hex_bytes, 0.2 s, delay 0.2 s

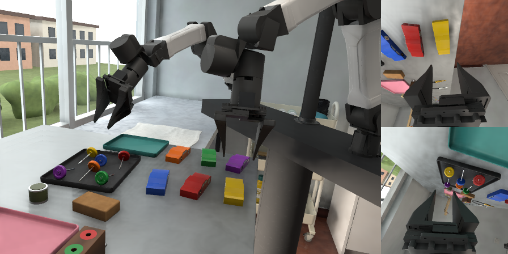R -217 215 762, -38 62 -69, 92 28 -26, 40. L 118 206 575, -4 95 -31, 99 -1 -16, 58. Camera 1090, 2 27 96, 100 -8 0

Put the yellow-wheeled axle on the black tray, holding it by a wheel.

8008008008008008007788038057FF8008008003A7
